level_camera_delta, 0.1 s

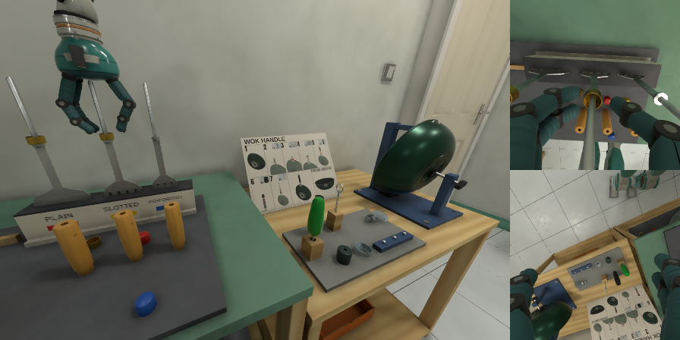R 296 -173 129, 0 100 -1, -100 0 0, 126, tips 0 -75 146, 12 74 147, -12 74 147. L -317 36 372, -2 100 0, 93 2 37, 33, tips 0 26 146, 12 -25 147, -12 -25 147. Base. Camera 281, 0 35 94, 100 0 0

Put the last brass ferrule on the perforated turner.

R500500500i500500500m500500500 L502481496500500500501t500500500i500499500m500500500 B500500500
